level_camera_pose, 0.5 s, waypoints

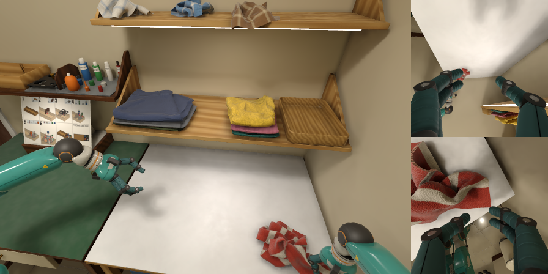R 368 746 259, 1 100 -2, 76 -2 -65, 33, tips 0 -25 145, 12 25 146, -12 25 146. L -238 556 496, 68 72 16, -4 -18 98, 58, tips 0 38 145, 12 -37 146, -12 -38 146. Base. Camera 1601, -1 60 80, 100 1 0
R592687315501600498576498435033t500500500i500500500m500500500 L441639374568572516496482598058t500500500i500500500m500500500 B500500500

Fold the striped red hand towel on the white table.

R593696315502600499579497438036t500498501i500502501m500501501 L441639374568572516496482598059
